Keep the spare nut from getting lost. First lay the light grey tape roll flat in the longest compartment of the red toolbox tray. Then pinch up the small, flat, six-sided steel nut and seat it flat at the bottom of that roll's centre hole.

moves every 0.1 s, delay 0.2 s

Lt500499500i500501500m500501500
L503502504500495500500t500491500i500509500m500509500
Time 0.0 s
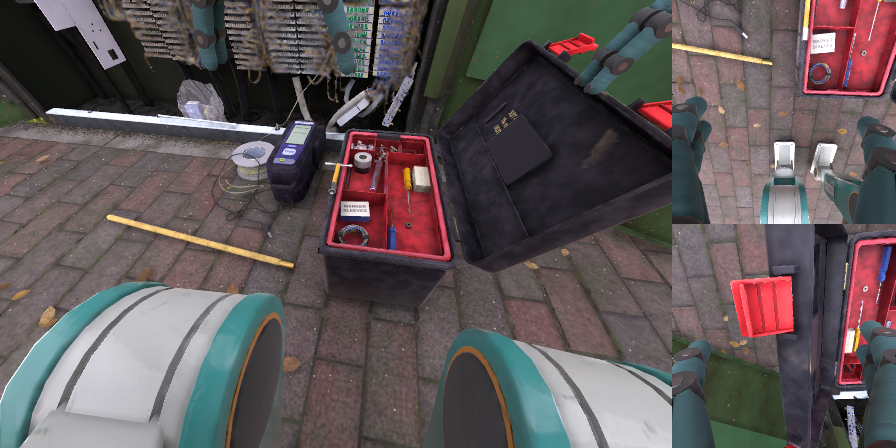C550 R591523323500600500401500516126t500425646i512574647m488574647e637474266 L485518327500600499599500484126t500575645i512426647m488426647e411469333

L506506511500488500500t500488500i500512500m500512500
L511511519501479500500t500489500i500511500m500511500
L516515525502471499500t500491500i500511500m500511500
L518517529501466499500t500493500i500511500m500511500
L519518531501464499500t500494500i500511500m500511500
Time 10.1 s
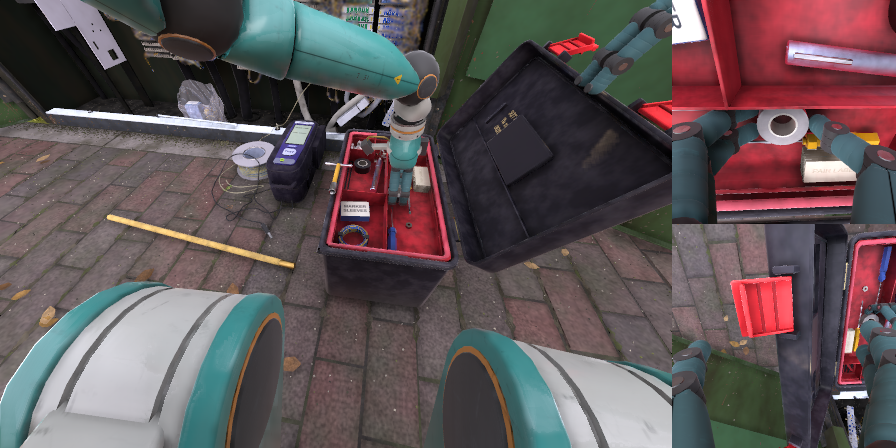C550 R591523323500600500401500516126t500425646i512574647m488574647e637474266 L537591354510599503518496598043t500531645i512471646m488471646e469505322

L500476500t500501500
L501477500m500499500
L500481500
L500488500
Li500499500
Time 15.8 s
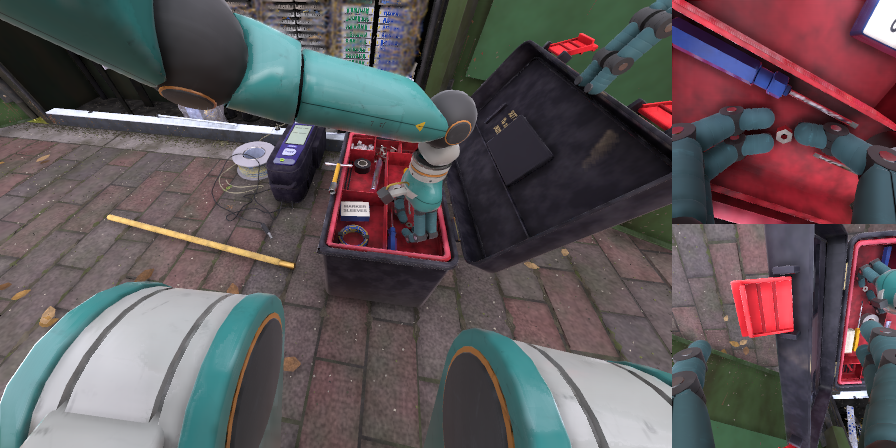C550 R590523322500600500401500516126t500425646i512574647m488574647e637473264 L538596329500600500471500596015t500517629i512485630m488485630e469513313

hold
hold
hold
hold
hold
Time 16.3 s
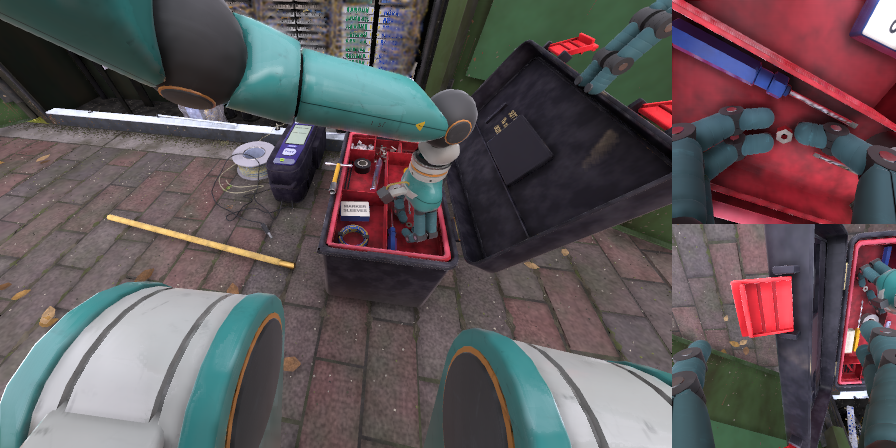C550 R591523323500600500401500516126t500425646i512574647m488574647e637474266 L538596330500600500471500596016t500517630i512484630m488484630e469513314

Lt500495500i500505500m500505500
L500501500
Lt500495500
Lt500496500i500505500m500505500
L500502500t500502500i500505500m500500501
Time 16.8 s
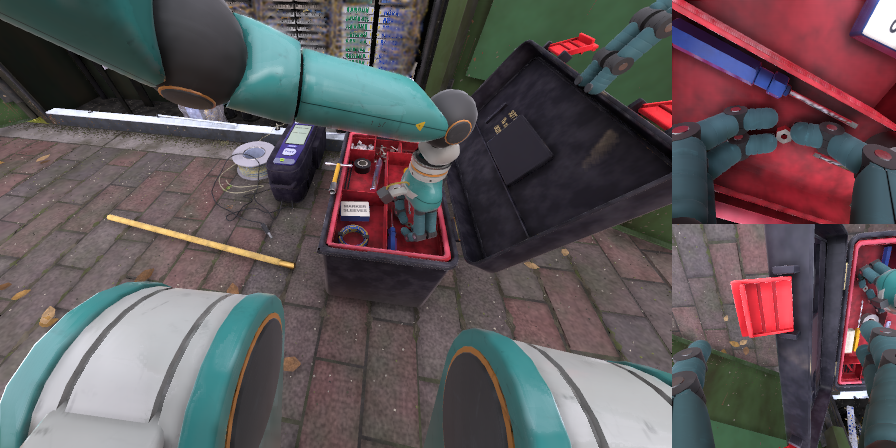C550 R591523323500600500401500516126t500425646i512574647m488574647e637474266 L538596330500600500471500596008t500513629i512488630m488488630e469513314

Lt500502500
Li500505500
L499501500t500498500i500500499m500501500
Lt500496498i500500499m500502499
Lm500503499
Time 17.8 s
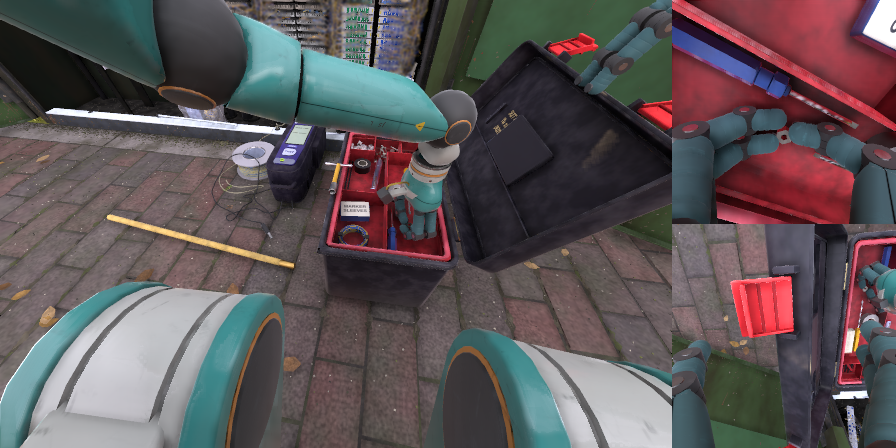C550 R591523323500600500401500516126t500425646i512574647m488574647e637474266 L538596330500600500471500596004t500512629i512494629m488489630e469513314

L500486502500501500500
L500483505500502500500
L499486514500504500500
L498491522499507500500
L497495528499508500500
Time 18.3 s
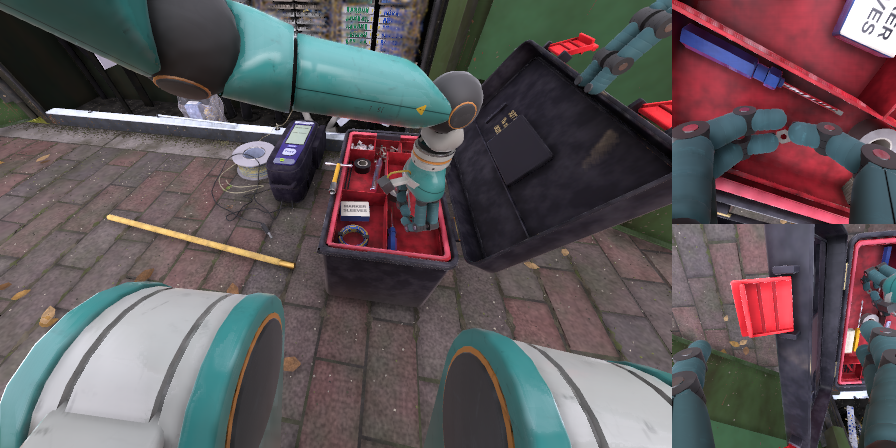C550 R591523323500600500401500516126t500425646i512574647m488574647e637474266 L538590332500600500473500596004t500512630i512494629m488488631e468512316

L497498529500508500500
L497500525500508500500
L498500523500507500500
L498500519500506500500
L499500516500505500500
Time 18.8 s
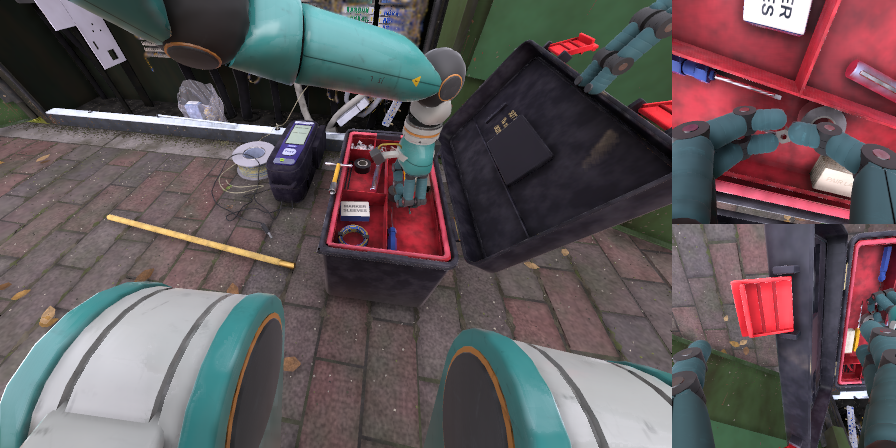C550 R591523323500600500401500516126t500425646i512574647m488574647e637473266 L537588346500600499488500599004t500512630i512494629m488488631e470507320

L499500513500504500500
L499500511500503500500
L499500506
hold
hold
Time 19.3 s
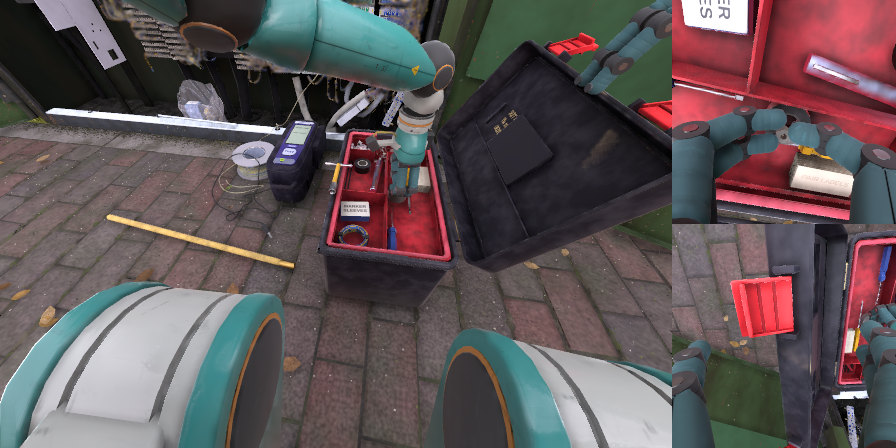C550 R591523323500600500401500516126t500425646i512574647m488574647e637474266 L536588354500600499495501600004t500512630i512494629m488488631e474503321

L500501500
L500503501
L500504502501500500500
L500504501
L499504500
L500504500
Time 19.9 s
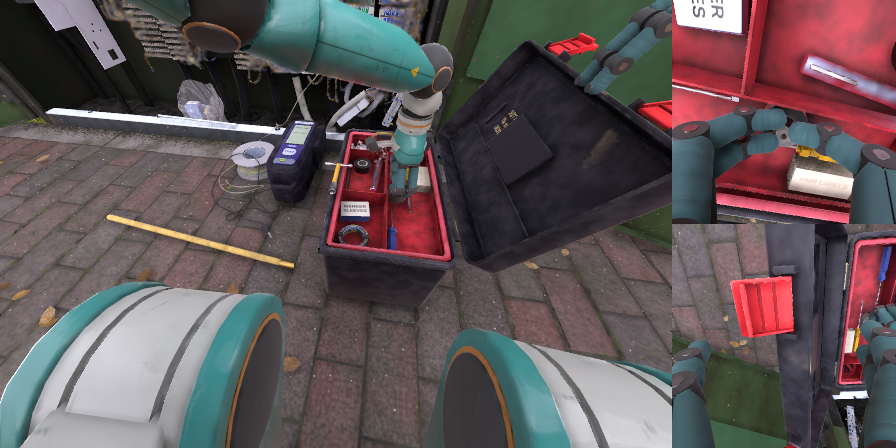C550 R591523323500600500401500516126t500425646i512574647m488574647e637474266 L536589354500600500495500600004t500512630i512494629m488488631e475503320

L500505501
L500504500
L500500500
hold
hold
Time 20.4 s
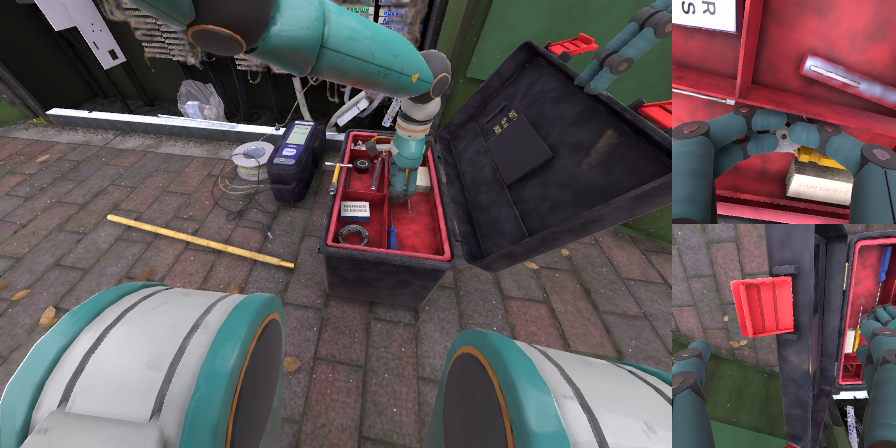C550 R591523323500600500401500516126t500425646i512574647m488574647e637474266 L536591354500600500495500600004t500512630i512494629m488488631e476504320

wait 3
Lt500498499i500501500
Lt500499499i500501500m500501499
Lt500501500i500499500m500499500
Lt500502500i500497500m500498500
Lt500504500i500496500m500496500
Lt500503500
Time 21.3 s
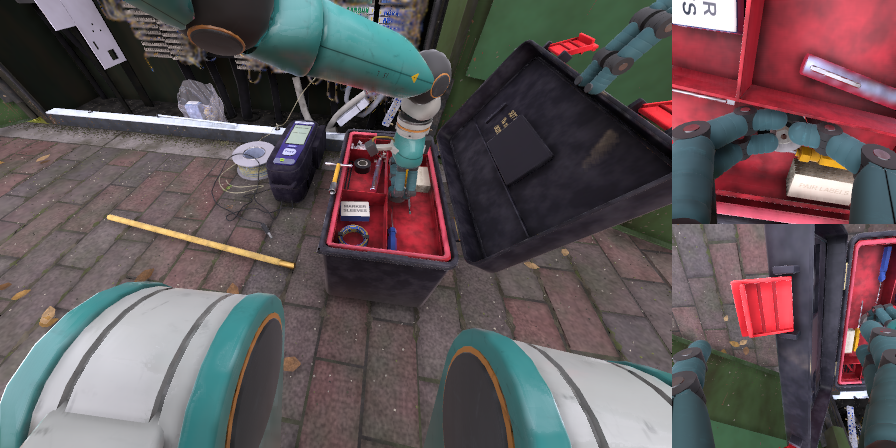C550 R591523323500600500401500516126t500425646i512574647m488574647e637474266 L536591354500600500495500600005t500513629i512494629m488488630e476504320

Li500498500
hold
L500499500
L500493500
L500485500i500497500m500501500
L500474501i500497501
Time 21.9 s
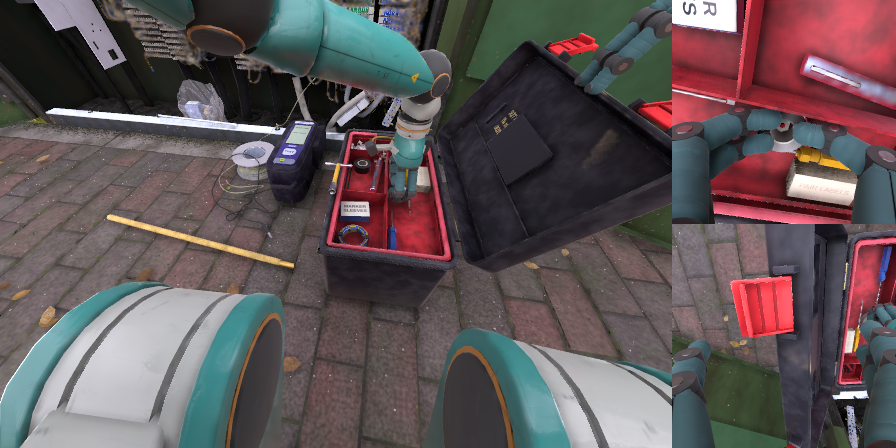C550 R591523323500600500401500516126t500425646i512574647m488574647e637474266 L536591354500600500495500600011t500516629i512490629m488485630e476504320

L500465501t500499500i500497501
L500461500i500498501
L500461500
L500465500
L500471500
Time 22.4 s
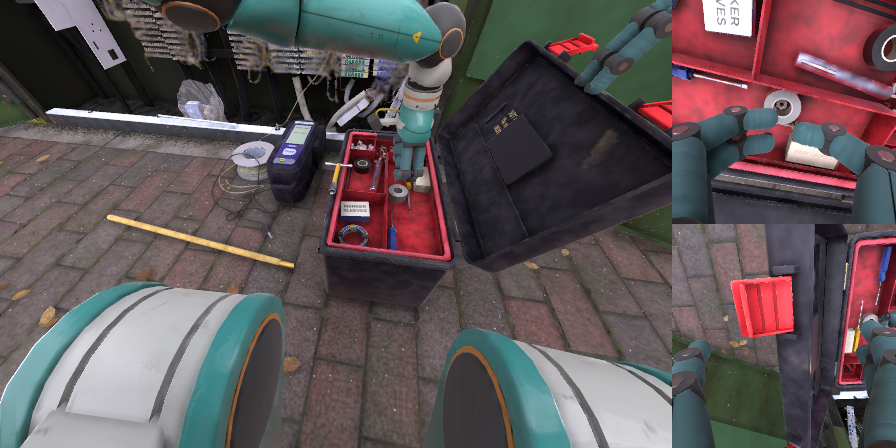C550 R591523323500600500401500516126t500425646i512574647m488574647e637474266 L536576354500600500495500600012t500515629i512487630m488485630e469500326

L500478500
L500484501
L501491500
hold
hold
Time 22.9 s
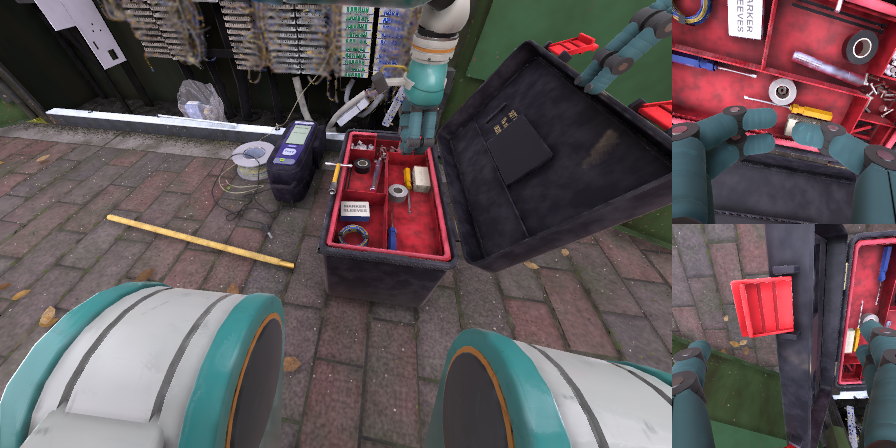C550 R591523323500600500401500516126t500425646i512574647m488574647e637474266 L536562354500600500495500600012t500515629i512487630m488486630e465495330

L500500500
L500500500500500499500
hold
hold
hold
hold
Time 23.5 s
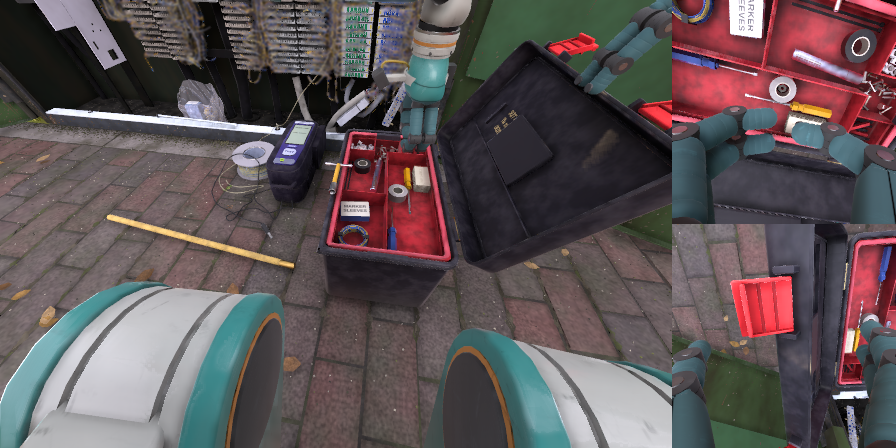C550 R591523323500600500401500516126t500425646i512574647m488574647e637474266 L536561354500600500495500600012t500515629i512487630m488486630e465495330

hold
hold
hold
hold
hold
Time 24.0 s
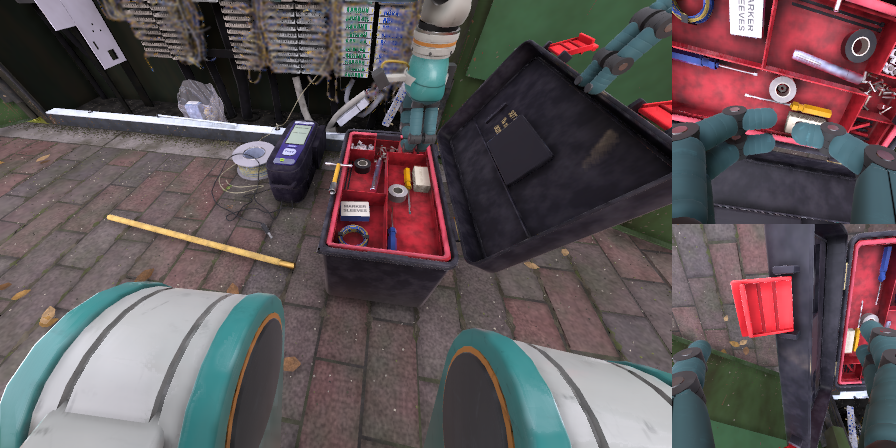C550 R591523323500600500401500516126t500425646i512574647m488574647e637474266 L536561354500600500495500600012t500515629i512487630m488486630e465495330

hold
hold
hold
hold
hold
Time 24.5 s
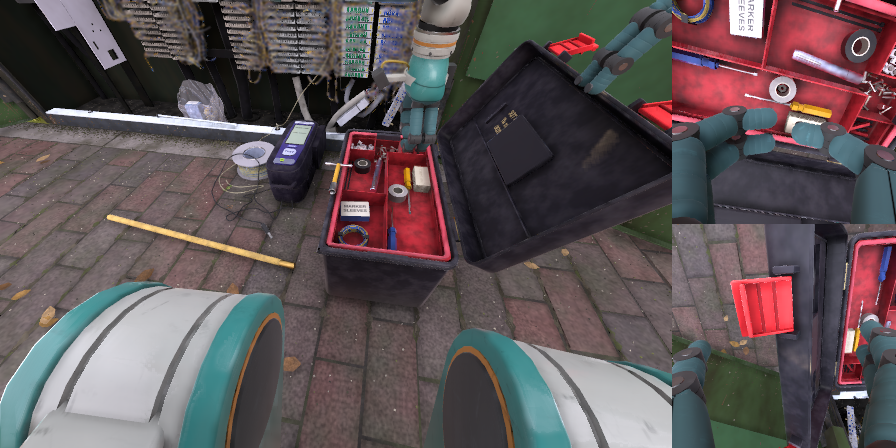C550 R591523323500600500401500516126t500425646i512574647m488574647e637474266 L536561354500600500495500600012t500515629i512487630m488486630e465495330

done
